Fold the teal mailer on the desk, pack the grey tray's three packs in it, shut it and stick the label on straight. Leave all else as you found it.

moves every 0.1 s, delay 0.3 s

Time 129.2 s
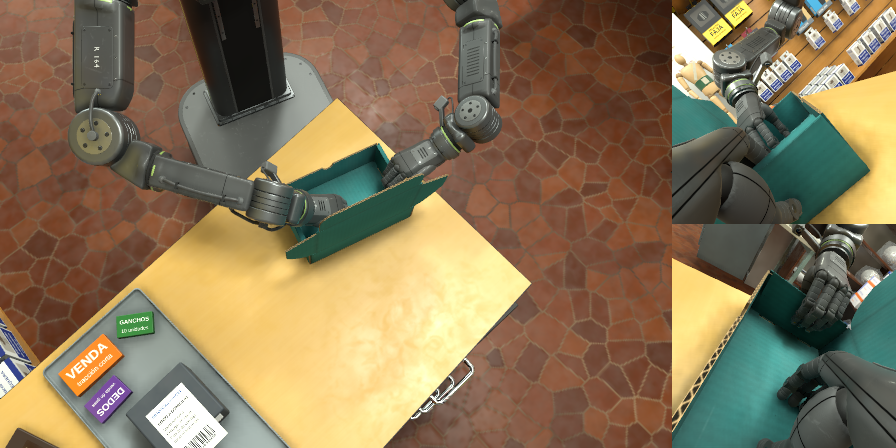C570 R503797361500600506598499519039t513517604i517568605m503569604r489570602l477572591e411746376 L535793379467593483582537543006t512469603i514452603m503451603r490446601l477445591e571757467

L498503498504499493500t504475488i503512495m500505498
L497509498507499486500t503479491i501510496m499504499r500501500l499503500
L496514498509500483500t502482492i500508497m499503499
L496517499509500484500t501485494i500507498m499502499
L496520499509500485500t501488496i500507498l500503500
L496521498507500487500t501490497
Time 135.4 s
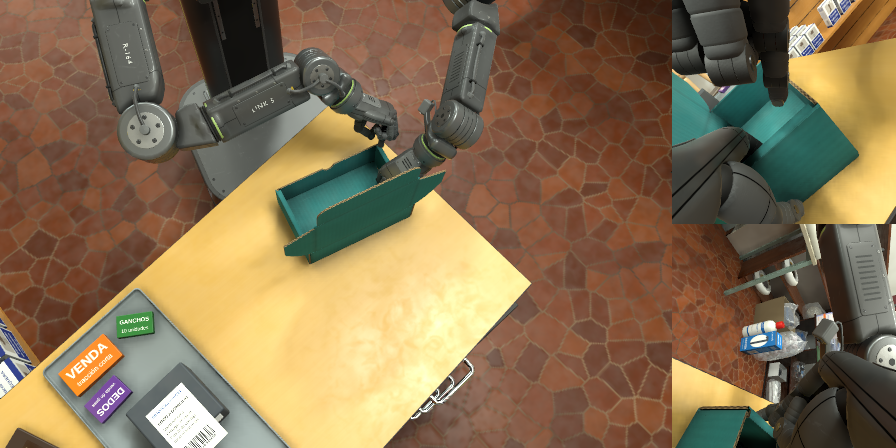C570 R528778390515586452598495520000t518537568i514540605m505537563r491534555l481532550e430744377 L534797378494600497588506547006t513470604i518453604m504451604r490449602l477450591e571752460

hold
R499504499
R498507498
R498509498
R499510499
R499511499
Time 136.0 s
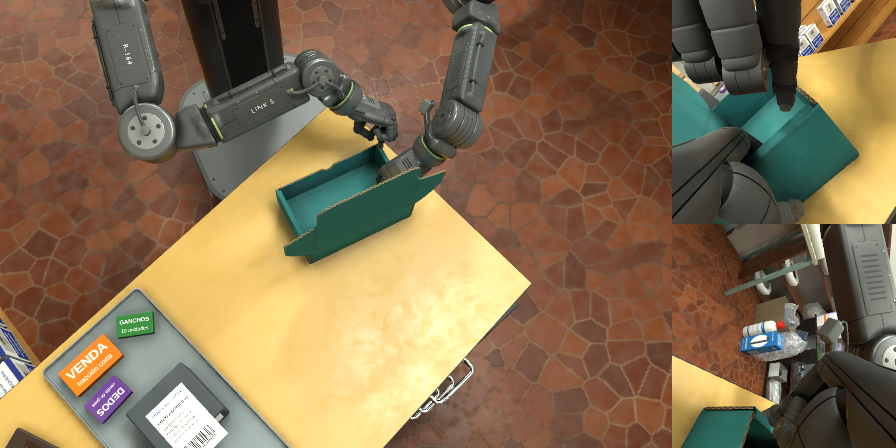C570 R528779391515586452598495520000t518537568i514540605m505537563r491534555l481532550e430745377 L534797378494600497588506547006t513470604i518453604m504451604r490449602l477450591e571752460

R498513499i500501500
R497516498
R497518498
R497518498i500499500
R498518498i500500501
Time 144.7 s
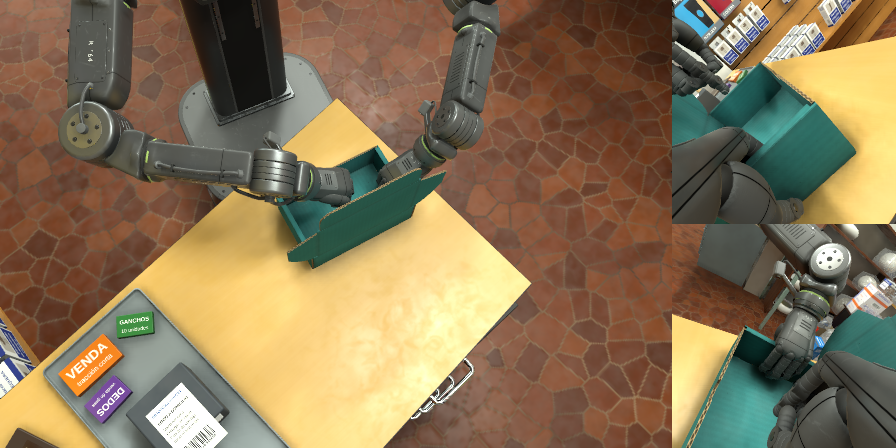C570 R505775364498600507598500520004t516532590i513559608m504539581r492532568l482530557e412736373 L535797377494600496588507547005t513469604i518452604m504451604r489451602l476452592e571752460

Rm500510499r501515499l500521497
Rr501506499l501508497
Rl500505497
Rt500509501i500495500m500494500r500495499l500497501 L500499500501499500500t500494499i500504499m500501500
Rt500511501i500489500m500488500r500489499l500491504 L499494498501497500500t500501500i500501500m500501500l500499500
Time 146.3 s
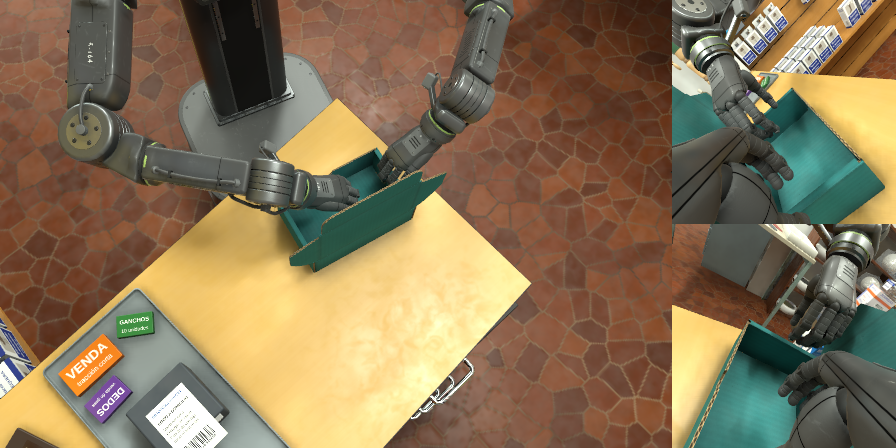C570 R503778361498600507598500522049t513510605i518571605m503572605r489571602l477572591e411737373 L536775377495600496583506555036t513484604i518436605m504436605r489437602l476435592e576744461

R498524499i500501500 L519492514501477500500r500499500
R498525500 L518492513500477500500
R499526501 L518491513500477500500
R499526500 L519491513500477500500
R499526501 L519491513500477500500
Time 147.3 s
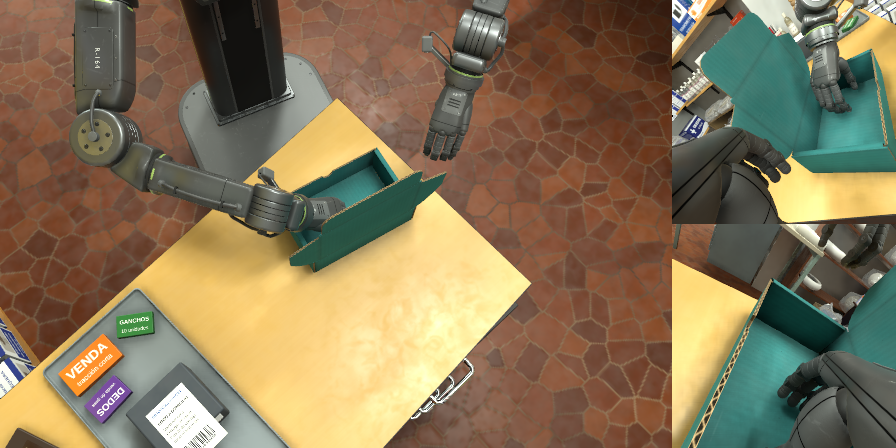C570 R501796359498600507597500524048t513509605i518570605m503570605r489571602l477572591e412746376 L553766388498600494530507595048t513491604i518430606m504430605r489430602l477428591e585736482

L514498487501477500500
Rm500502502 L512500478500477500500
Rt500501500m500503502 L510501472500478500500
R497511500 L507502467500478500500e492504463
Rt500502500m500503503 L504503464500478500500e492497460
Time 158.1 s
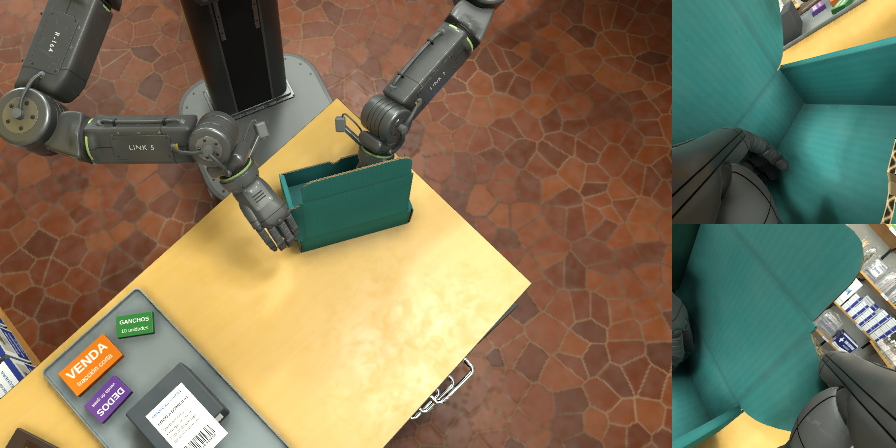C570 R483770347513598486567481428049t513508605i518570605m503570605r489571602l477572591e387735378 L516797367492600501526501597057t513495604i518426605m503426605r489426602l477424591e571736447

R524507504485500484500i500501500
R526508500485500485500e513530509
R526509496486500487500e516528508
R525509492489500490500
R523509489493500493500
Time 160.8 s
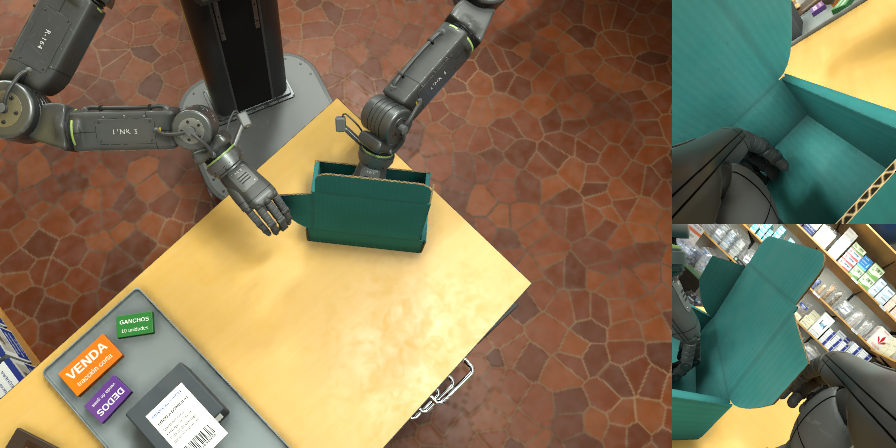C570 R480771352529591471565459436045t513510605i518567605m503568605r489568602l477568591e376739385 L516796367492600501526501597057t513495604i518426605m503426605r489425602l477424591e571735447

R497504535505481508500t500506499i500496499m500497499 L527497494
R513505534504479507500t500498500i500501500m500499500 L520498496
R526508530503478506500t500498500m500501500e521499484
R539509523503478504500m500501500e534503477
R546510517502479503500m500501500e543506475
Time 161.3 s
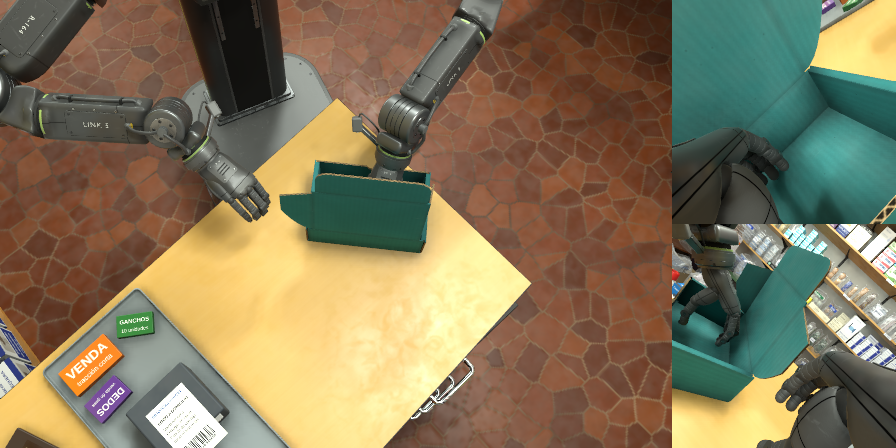C570 R471771360523596483579471446035t513516604i518563605m503564605r489566602l477567591e367732389 L525793365492600501526501597057t513495604i518426605m503426605r489425602l477424591e573733449

R550510514501480502500
R549511513501481502500
R537517510500486501500
R524523506500491500500
R512528503
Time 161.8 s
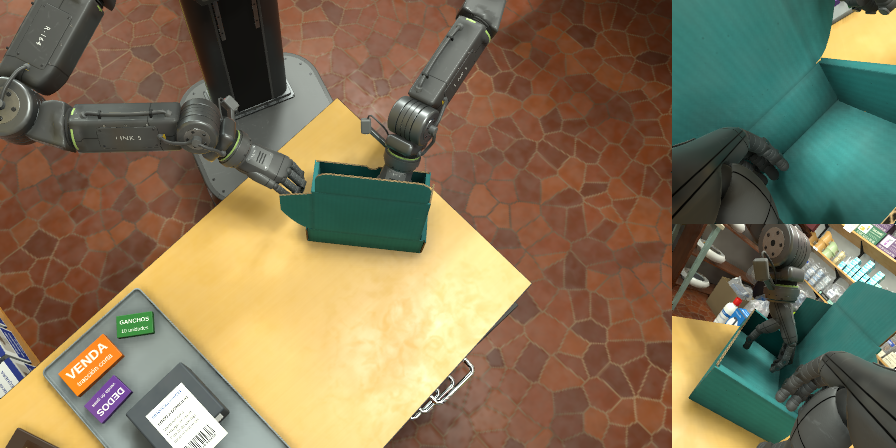C570 R486776370521598493594478473038t513514604i518564605m503565605r489566602l477567591e380733380 L527793364492600501526501597057t513495604i518426605m503426605r489425602l477424591e574732450

R505528502
R501520501
hold
hold
hold
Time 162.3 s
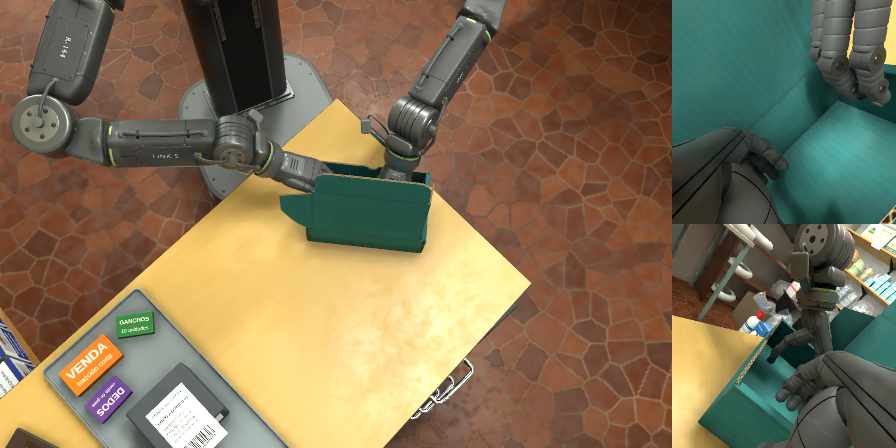C570 R497785372520598497597480486038t513514604i518564605m503565605r489566602l477567591e391738377 L527793364492600501526501597057t513495604i518426605m503426605r489425602l477424591e574732450

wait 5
Rt500505500i500495500m500495500r500495500l500494500
hold
Rt500505500i500495500r500495500l500494500
Rt500504500i500495500m500495500r500495500l500495500
Rt500504500i500495500r500495500l500495500
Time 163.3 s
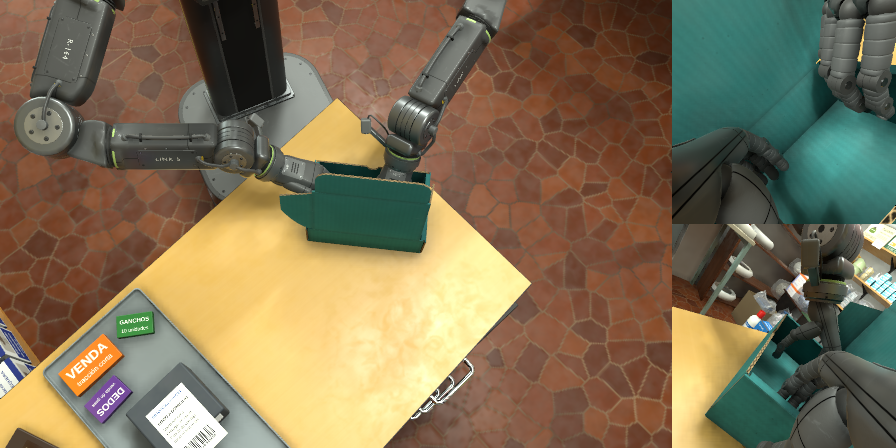C570 R497788372520598496597479485036t513515604i518564605m503564605r489565602l477566591e391740378 L527793364492600501526501597057t513495604i518426605m503426605r489425602l477424591e574732450

Rt500504500i500495500m500495500r500495500l500495500
Rt500504500i500495500m500495500r500495500l500495500
Rt500504500i500495500m500495500r500495500l500495500
Rt500504500i500495500m500495500r500495500l500496500
Rt500505500i500495500m500495500r500494500l500495500
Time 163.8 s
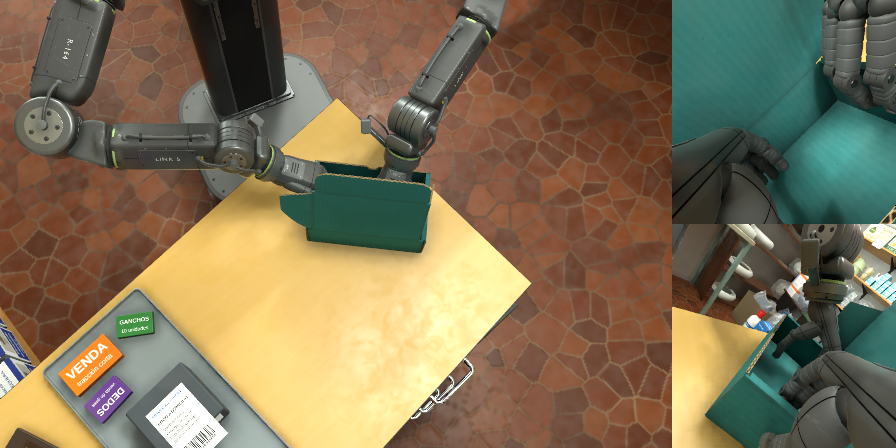C570 R497788372520598496597479485020t513522605i518555605m503556605r489556602l477556591e391740378 L527793364492600501526501597057t513495604i518426605m503426605r489425602l477424591e574732450

Rt500505500i500495500m500495500r500494500l500495500
Rt500505500i500495500m500495500r500494500l500497500
Rt500500499i500494500m500495500r500498500l500501500
Rt500500499i500497500m500495500r500500499
Rt500509497i500497498m500499499r501497499l500499500
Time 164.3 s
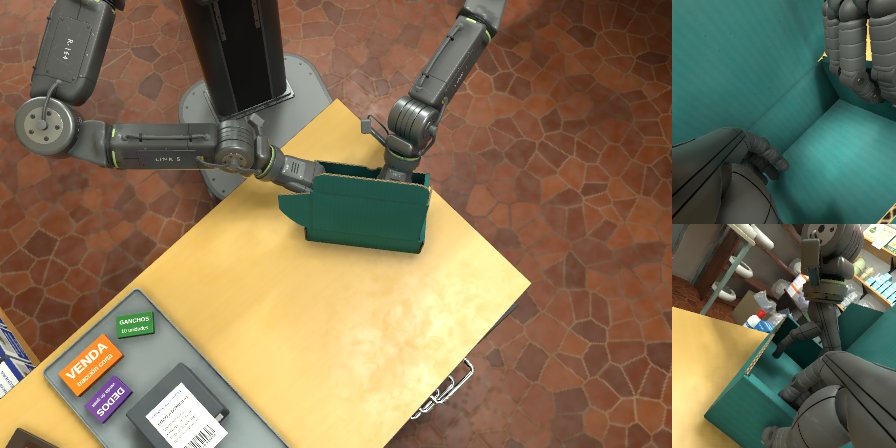C570 R497788372520598496597479486009t513527605i518547606m503548605r489548603l476550592e391740378 L527793364492600501526501597057t513495604i518426605m503426605r489425602l477424591e574732450

Rt501516496i499495497l500499500
Rt502521494i499493496m500499498
Rt502518494m500497498r500497499l501499500
Rt501516495i499490496m501495498r500496498
Rt501515495r500495498
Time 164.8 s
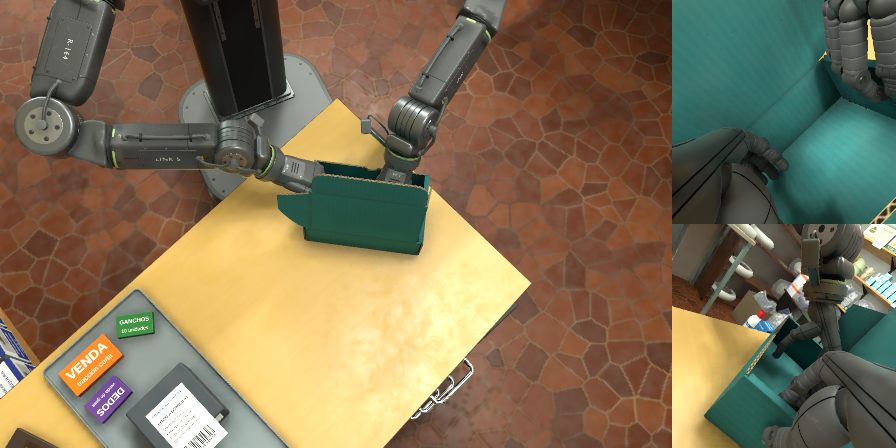C570 R497788372520598496597479486006t513528604i518546606m503547605r490547603l476550592e391740378 L527793364492600501526501597057t513495604i518426605m503426605r489425602l477424591e574732450

hold
Rm500496498r501497499
hold
hold
R493499495500493501500 L495499501500499500500
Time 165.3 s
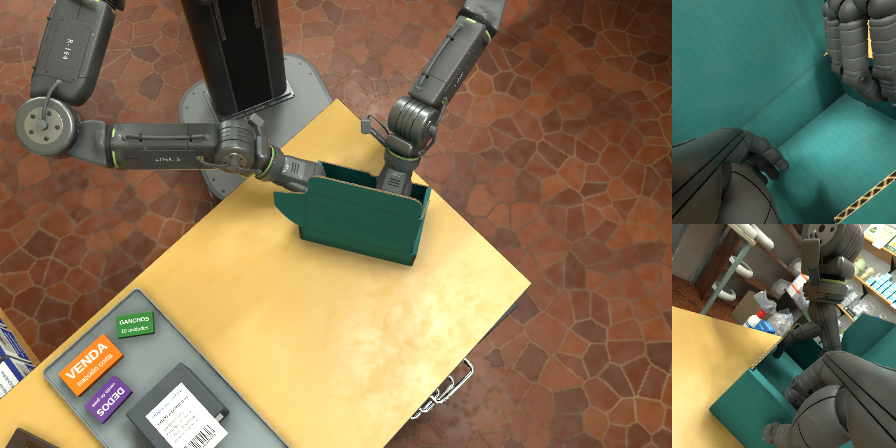C570 R497788372520598496597479486005t513529605i517547606m504547605r489546602l477549592e391740378 L527793364492600501526501597057t513495604i518426605m503426605r489425602l477424591e574732450

R487499489500487501500 L490499502
R483499484500483500500 L486499502500499500500
R482498482500482499500 L485500503500498500500
R483498482500481499500 L485500503
R485498482500480500500t499515495i500489496 L485500503500498500500
R486498483500480500500 L486500503
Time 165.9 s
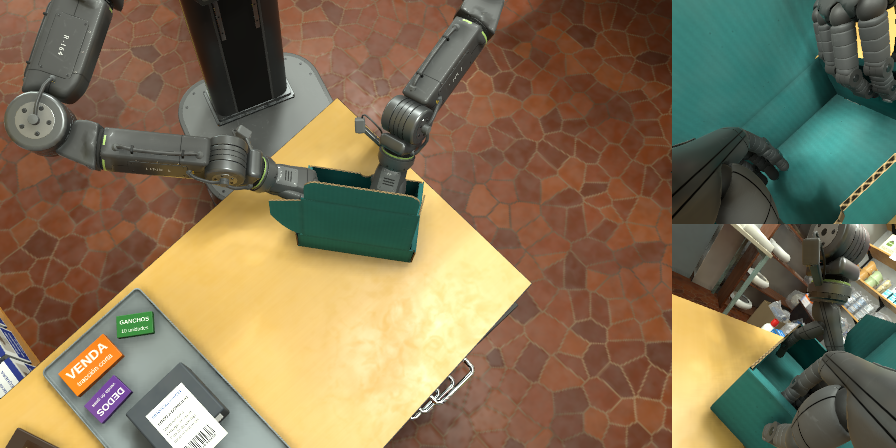C570 R493788369520598499598480500005t514529605i517547606m503546605r490545602l478549592e390735377 L524793365492600501524501597057t513495604i518426605m503426605r489425602l477424591e573733449

R487498483500480500500 L486499503500498500500
R488498483500480499500 L485499503e495500493
R489499483501480499500 L485499503500499499500
R491499483500480500500 L485499502500499499500
R492499483500480500500 L485499502500498500500
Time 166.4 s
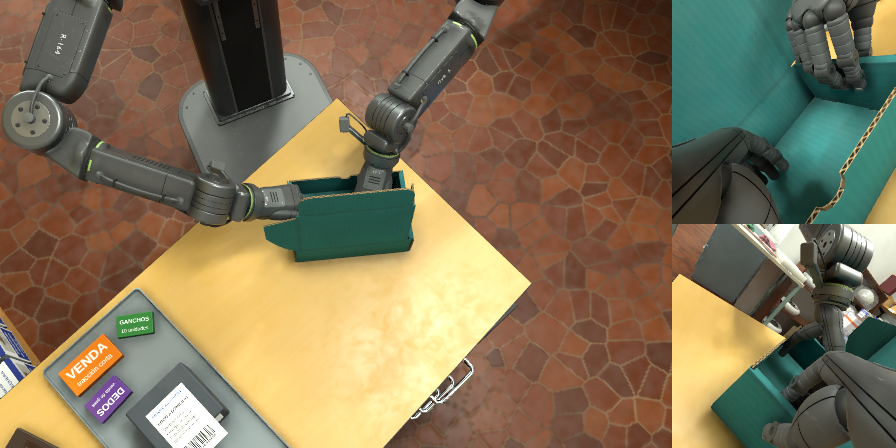C570 R486788361519598505594481528005t514530605i517547606m503546605r490545602l478549592e389735377 L518793366492600501522501598057t513495604i518426605m503426605r489425602l477424591e572734447

R493499483500480500500e526499493 L485499502
R494499484500482500500 L486500503500498500500
R496498490500487500500 L491500502
hold
R499499499t498514495i499488495 L498499501
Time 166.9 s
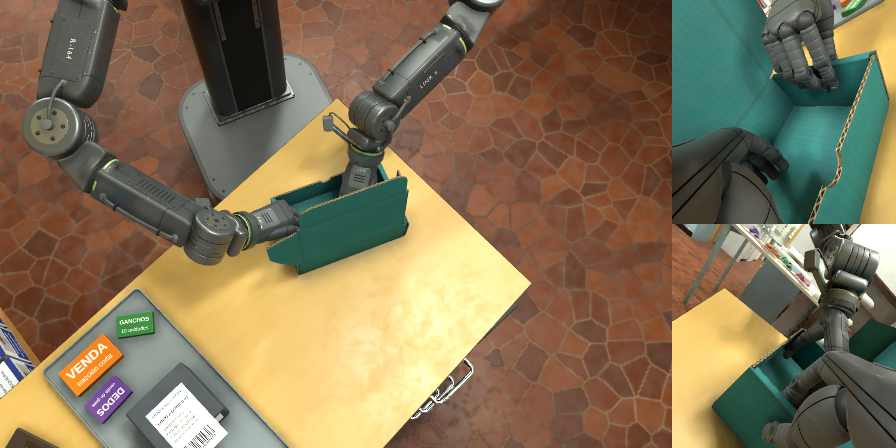C570 R482788353517598511582480554005t514530605i517548606m503546605r490545602l478549592e397737375 L512793366493600501520501598057t513495604i518426605m503426605r489425602l477424591e569735444

hold
R500499501
hold
Rt499507498i500494498m500498499r500499500 L500503499500502500500
Rt501500500i501500500m500499500r500499500 L501511497500505500500
Rt500499500i500501500m500501500r500501500l500501500 L501516496500506500500
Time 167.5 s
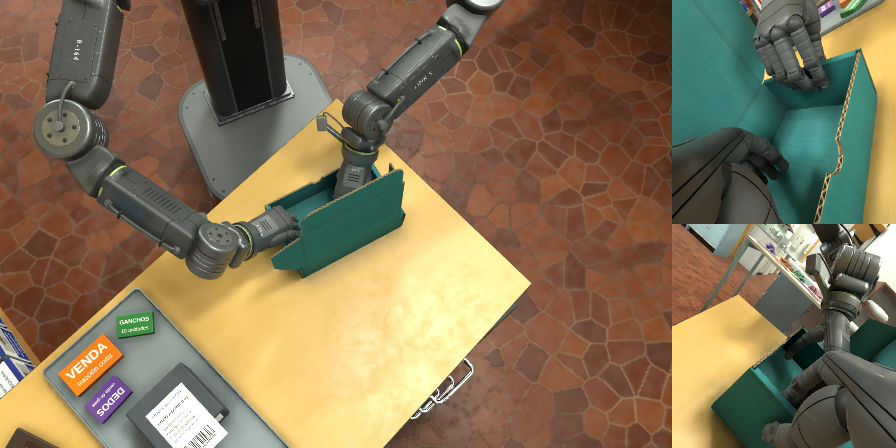C570 R482788351516598513577480561005t514529605i517547606m503546605r490545602l478549592e401736374 L510793366493600501519500598057t513495604i518426605m503426605r489425602l477424591e568736443

Rt500499500i500502500m500502500r500502500l500502500 L501517497
Rt499498500i499502500m500503500r500503500l500503500 L501513499500502500500
Rt500498500i500503500m500503500r500504500l500504500 Lm500498501
R500493500t499492499i500509499m500509500r500510500l500509500
R500482500t499488499i501513499m500513500r500514500l500510500 Lm501497502
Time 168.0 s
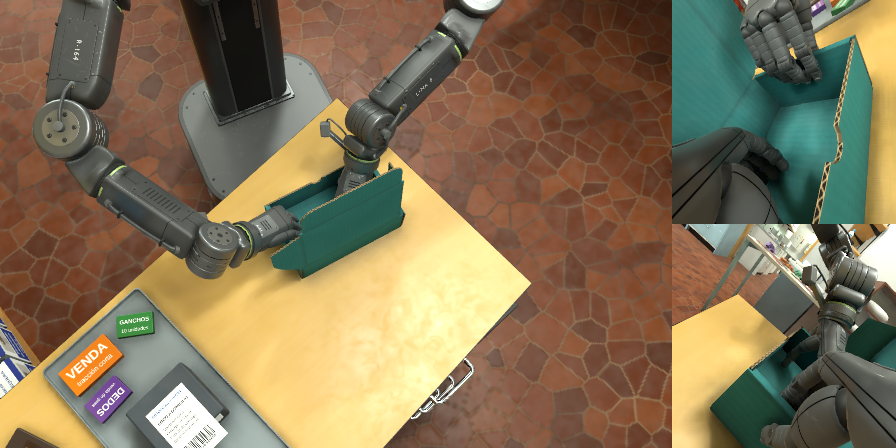C570 R482788351516598513577480561009t514527605i517549606m503547605r490546602l478549592e401736374 L510797365493600501524500597056t513495604i518426605m503427604r489425602l477424591e567737443

R499473499500503500500t499484499i501516499m500517500r500518500l499514501
R495469497500507501500t500488500i501513500m500514500r500512500l500512500
R490474495500513502500t500493500r500510500 Lt498499501m500495503
R487481492500518503500l500506499
R484488491500522503500
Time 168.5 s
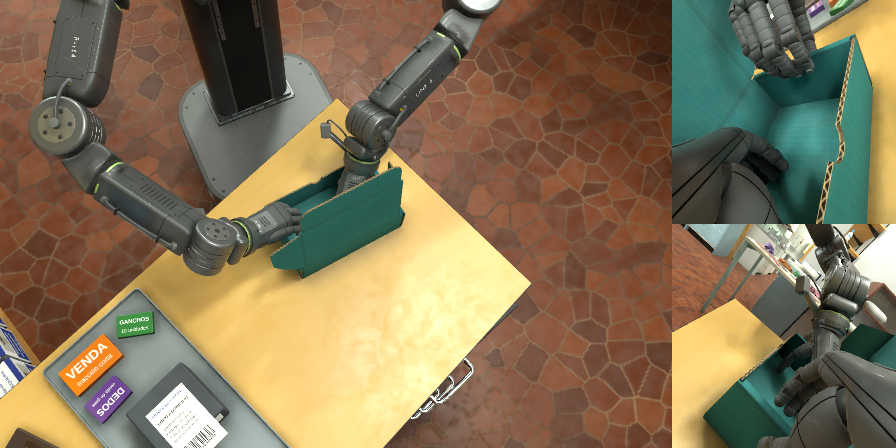C570 R481783351516598512577480560033t513516604i517562605m503561605r490561602l477562592e400735374 L510797365493600501525501597057t514496604i518426605m503428604r489425602l477424591e567737442

R483491490500523503500e471488507 L500509502m500494502
R483492490500523503500 Lt498499500m501493502
R484492490500523503500
R484492491500523503500 Lt498499500m501492502
R484492490499523503500
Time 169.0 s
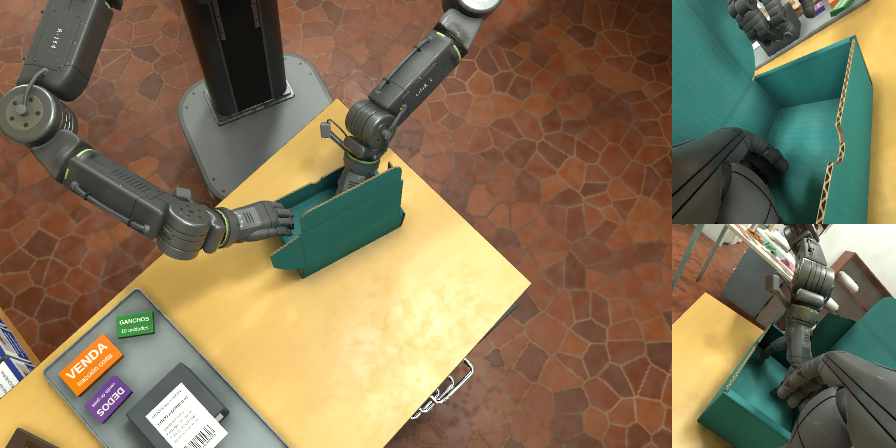C570 R476775348515599508591483538048t513509604i518570605m503570605r490570602l477572592e389730376 L510797365494600501525501597056t513496605i518426605m503428605r489425602l477424591e567737443

R484492490499523503500 Lm501491502
R484493490499523503500
R484492490500523503500 Lt497499499m501490502
R484492490500523503500
R484492490500523503500 Lm501489502
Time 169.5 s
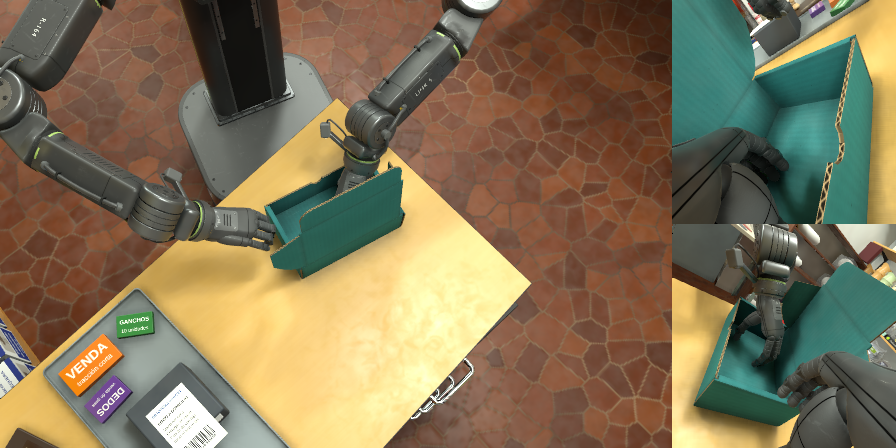C570 R468771343512599502599488505048t513509604i518570605m503570605r490570602l477572592e379725379 L510797365494600501524501597056t513496605i518426605m503428605r489425602l477424591e567737443

R485493490500523503500e486488508 Lt497499500
R487493489500524503500 Lm501489502
R490494487499524503500 Lm501488502
R496495485499524502500
R503495482499523501500 Lm501487502
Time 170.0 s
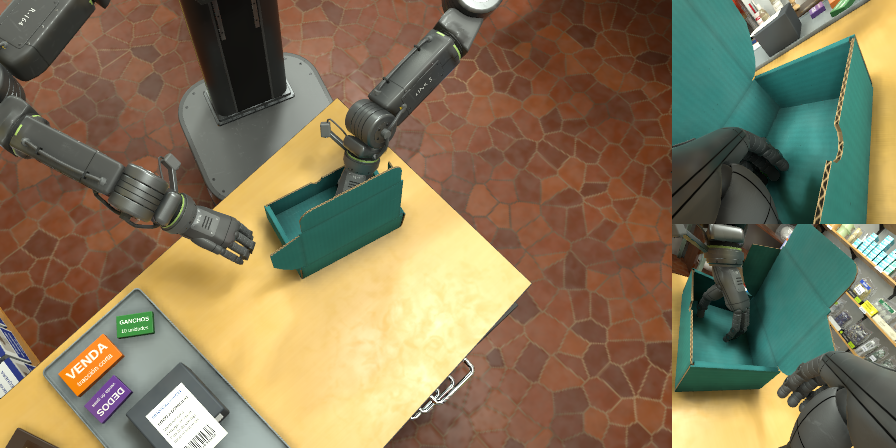C570 R461768339508600499595492471048t513509604i518570605m503570605r490570602l477572592e372720383 L510797365494600500524502597056t512495604i518426605m503428605r489425602l477424591e567737443

R511497479500523501500
R519498477500523501500
R524499475500524500500 Lt498500500m501486502
R528499476500524500500
R530500483499520500500 Lt499500501m501485502
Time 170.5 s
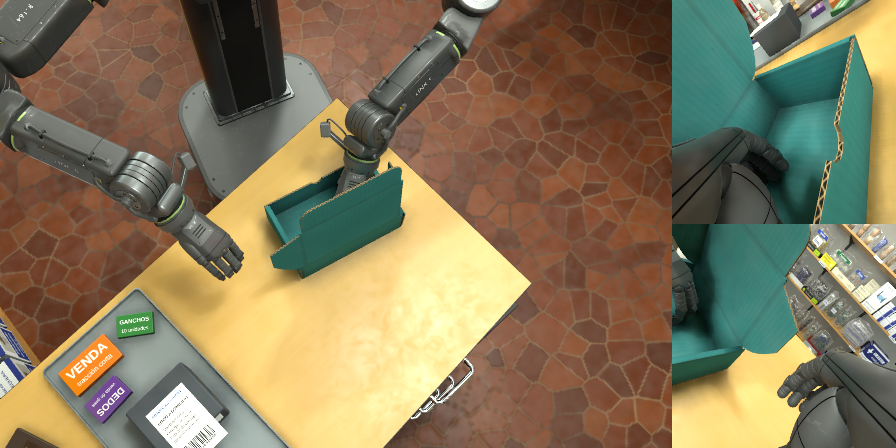C570 R459766332504600496580495440048t513509604i518570605m503570605r490570602l477572592e373718382 L510797365494600500524502597056t512495604i518426605m503427605r489425602l477424591e567737443

R532501496499513500500e531498487
R531503507499507500500
R530504514 Lm501485501
R524503514 Lt500501500i500501500m500493501
R515502509 Lt500495500i500504500m500502500
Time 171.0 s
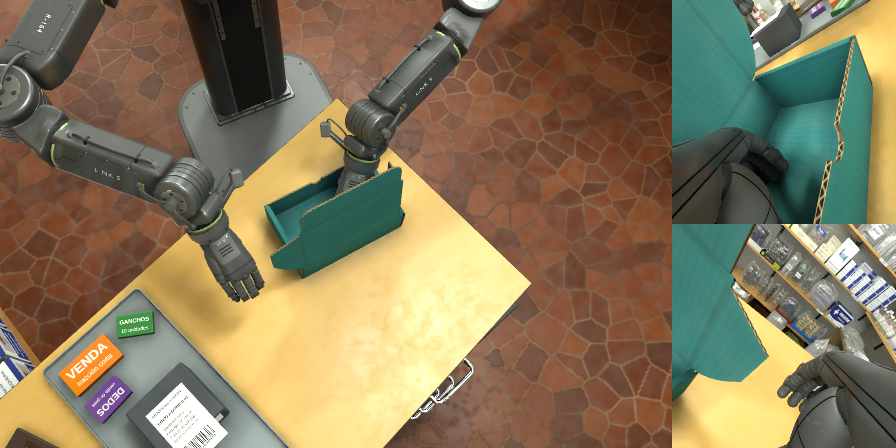C570 R471766324502600496558495418048t513509604i518570605m503570605r490570602l477572592e387719375 L510797365494600500524502597056t512495605i518426605m504426605r489425602l477424591e567737443

R506501504 Lt501489499i500507500m500507499
Lt501486499i500507500m500507499
Lt501485499m500508500
Lt501487499i500501500m500507500
Lt501490500i500498500m499505501
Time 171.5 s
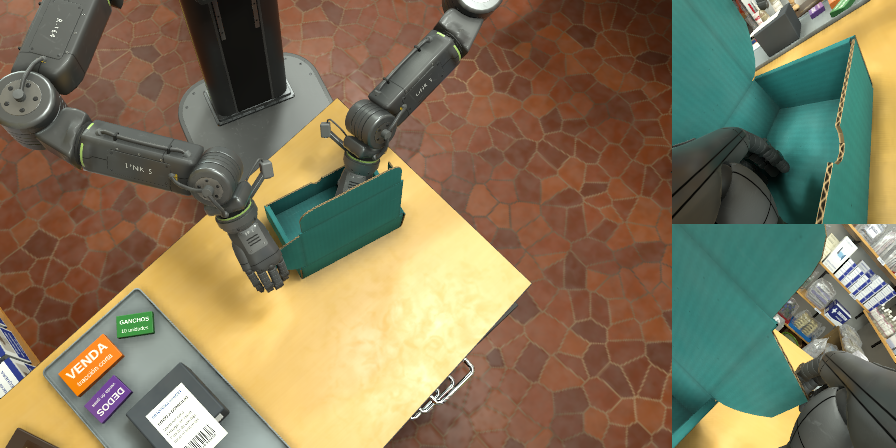C570 R480767328502600495555495417048t513509604i518570605m503570605r490570602l477572592e393719373 L510797364493600500525501597057t512496605i518429605m504423605r489425602l477424591e567737443

Lt501495500i500496500
R501501500 Lt500499500i500496500m500502501
R501501499 Li500496500
Lt500501500m500501501
Li500498500
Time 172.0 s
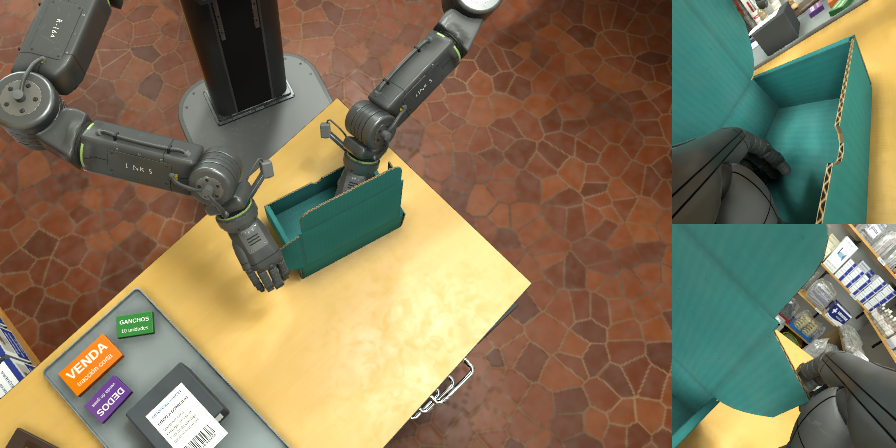C570 R480767328502600495556495417048t513509604i518570605m503570605r490570602l477572592e393719373 L510797365494600501525500597050t512491604i518432605m504425604r489425602l477424591e567737442

Lt500502500
Li500499500
Lm500500501
R500500502 Lt500502501i500499500
R496501508
R492502516
R490503521
R489503523500499500500 Lt500503500
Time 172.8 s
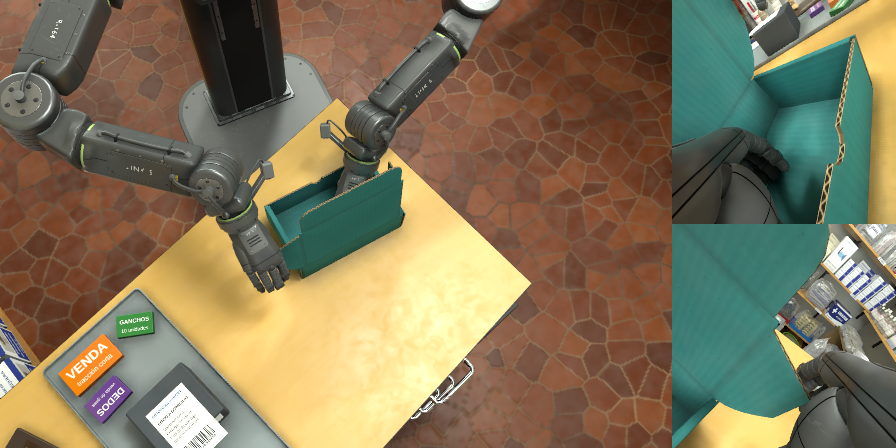C570 R480767328502600495556495417048t513509604i518570605m503570605r490570602l477572592e394719373 L510797364493600501525501597053t513492604i518427605m504426604r489425602l477424591e567737442

R491504525500497499500
R494505527498494498500
R499506529495490496500
R504507529492488494500i500496500
R509507526489489491500
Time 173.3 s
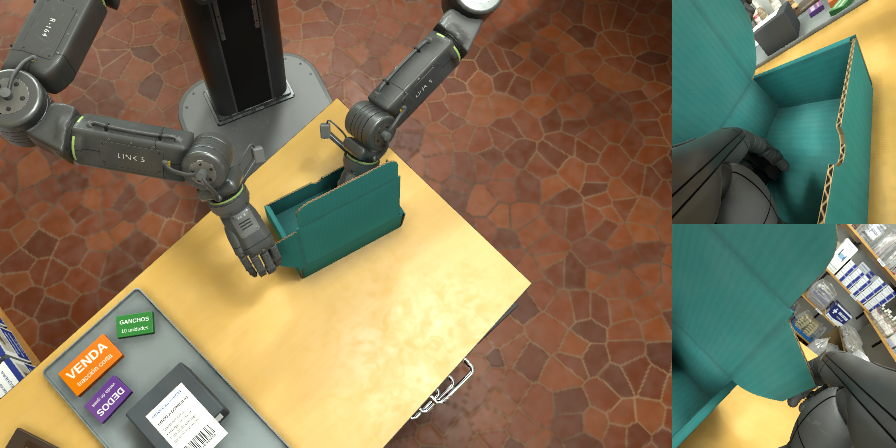C570 R476768336503600494556494418049t513509604i518572605m503570605r490570602l477572592e388720375 L510797364494600501525500597053t512492604i518427605m504426604r489425602l477424591e567737442

R513507522487491488500i501496500
R517506517485494486500e495518505
R521504512484496485500
R523503507484498484500
R525503504484499484500
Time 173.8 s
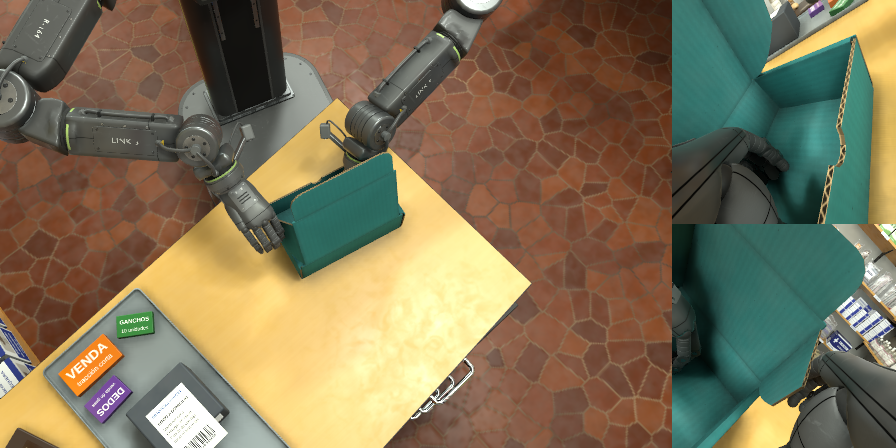C570 R477771346514598483566478428048t513509604i517569605m503570605r490570602l477572592e381725378 L510797364494600501525500597053t512492604i518427605m504427604r489425602l477424591e567737442

R527503500485499485500i501501500
R527504497486499486500
R525502492489500489500i501503500
R522501489492500493500
R518500488i501504500
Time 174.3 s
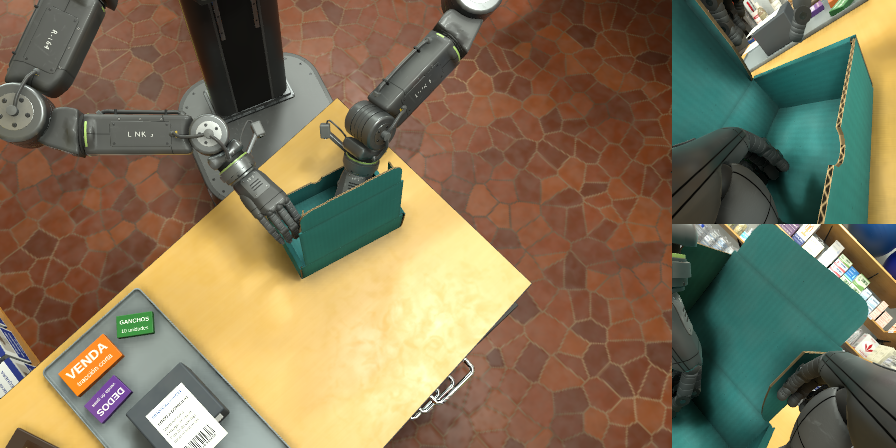C570 R487772349536586462560448439047t513509604i517567605m503570605r490571602l477572592e383735380 L510797364494600501525500597053t512492604i518427605m504426604r489425602l477424591e567737442

R513499490
R501499499502500502500i501503500
R488500508504500504500e490489500
R478501515506500506500m500502500e482484502
R474500517507500507500i500501500
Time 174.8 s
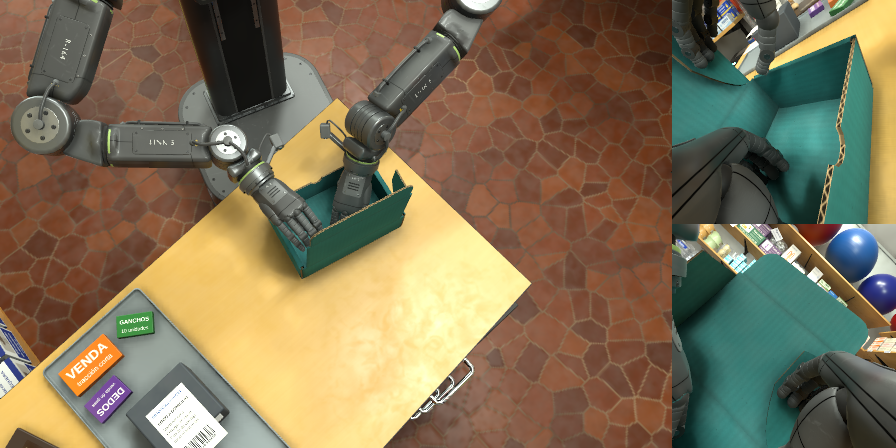C570 R496773344544577454554436445048t513509604i518569605m503569605r490571602l477572592e389742379 L510797364494600501525500597053t512492604i518427605m504426604r489425602l477424591e567737442

R471500514508500508500i499501500
R467499510508500508500
R464499505509500509500
R463499502509500508500i499500500
R474498500506500506500i500499500
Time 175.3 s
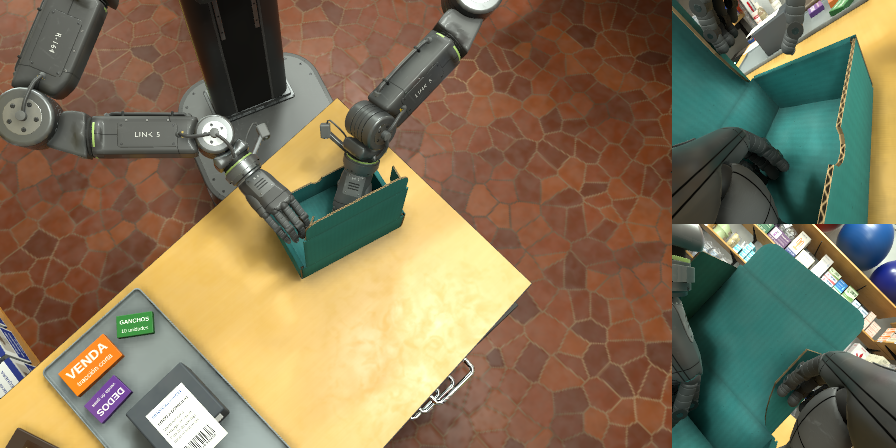C570 R488773349538583460558445440049t513509604i519571605m503570605r490571602l477572592e383737380 L510797364493600501525500597053t512492604i518427605m504426604r489425602l477424591e567737442

hold
R496500500
Ri500499500
hold
hold
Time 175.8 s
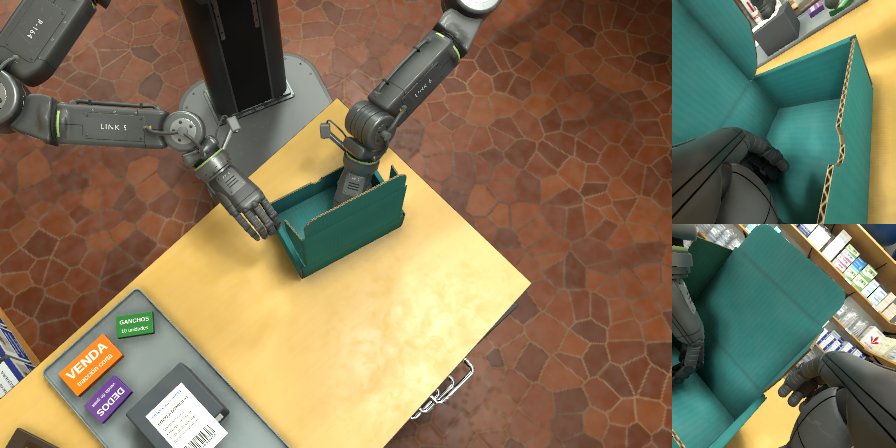C570 R475772351530590469563457435049t513509604i518571605m503570605r490571602l477572592e373730384 L510797364494600501525500597053t512492604i518427605m504426604r489425602l477424591e567737442

R493499504503495503500t500494500i500505500m500505500r500505500l500503500 L502491503
R485498507505491506500t500493500i500507500m500507500r500507500l500504499 L503472503500501500500
R479496510506487508500m500506500 L502455502500502500500e509473500
R477495512506486509500l500503499 L501447506500503500500t500502500i500499500
R476496512507486509500 L497453520
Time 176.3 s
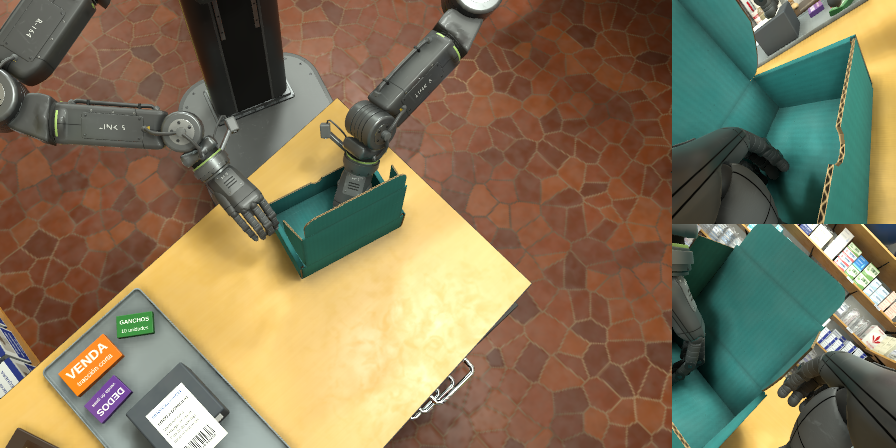C570 R474773351529591470564458436050t513508604i518571605m503571605r490571603l477573592e372729385 L510797365494600502525500597054t512493604i518427605m504426604r489425602l477424591e567737442

R478496510507486508500 L496461534499501500500t500501500
R486497507505490505500 L509473543495498500500
R493498505 L526481547491495500500
L540488547488492500500
L547492546486492500500
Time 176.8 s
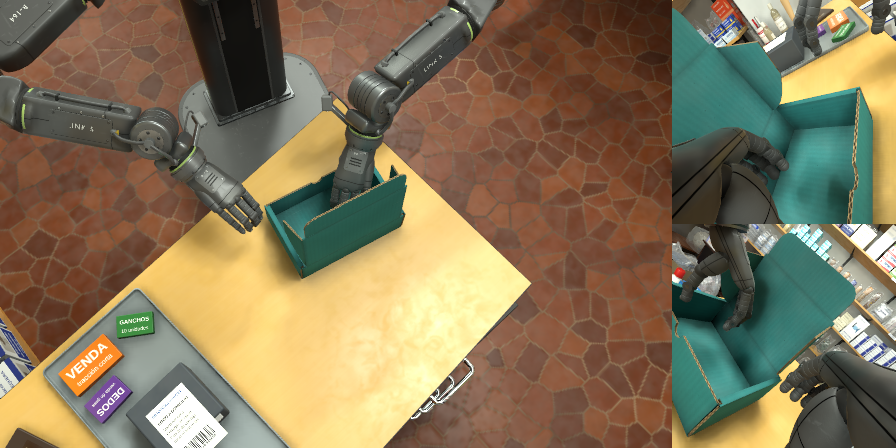C570 R465772355522596483579472446062t513502604i518577605m503577605r490577602l477578591e364721390 L510780368494600501527500596057t512495604i518426605m504426605r489425602l477424591e572727445

L549493545485491500500e522500578
L550494544486492500500e516494581
L551494541488495499500
L553495538492500499500
L555496532498506498500
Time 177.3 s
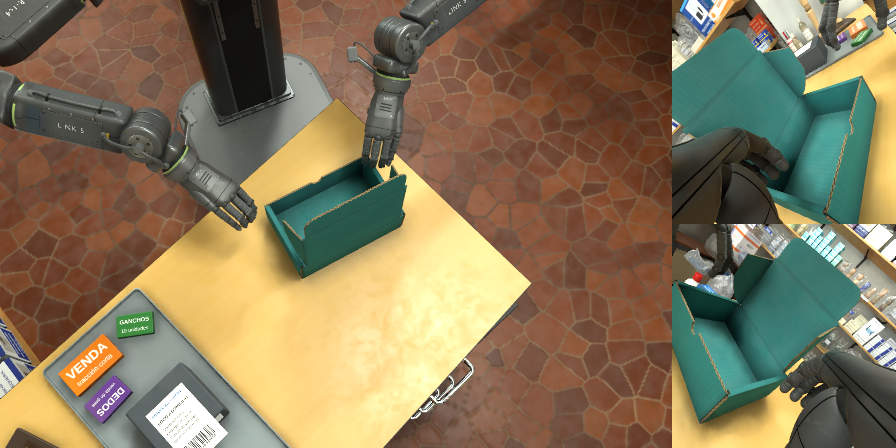C570 R462771356520597487583476450062t513502604i518577605m503577605r490577602l477579590e362719391 L526772388494598483518518597057t512495604i518426605m504426605r489425602l477424591e585726472

L558496527503511498500
L560495523505514498500
L561494521506516499500
L561493521506517499500
L556493520505517499500
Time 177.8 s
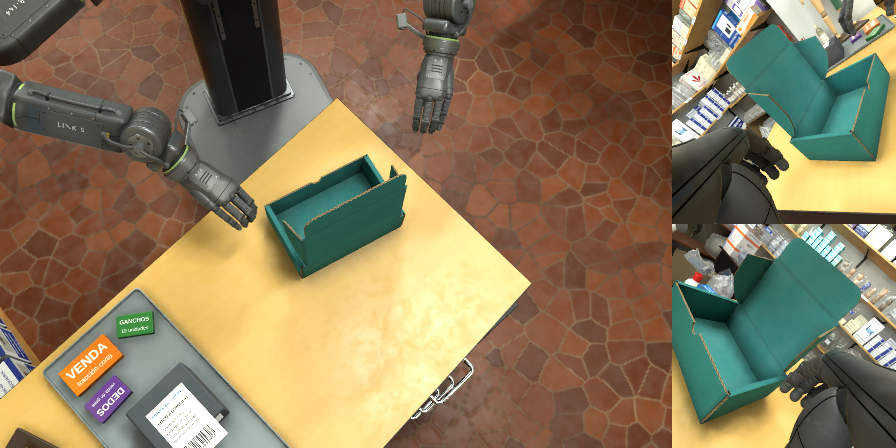C570 R463771357520597487583476450062t513502604i518577605m503577605r490577602l477579590e362719391 L549770403496597474520526594057t512495604i518426605m504426605r489425602l477424591e587720503

L538494515503513500500
hold
L505498503
hold
hold
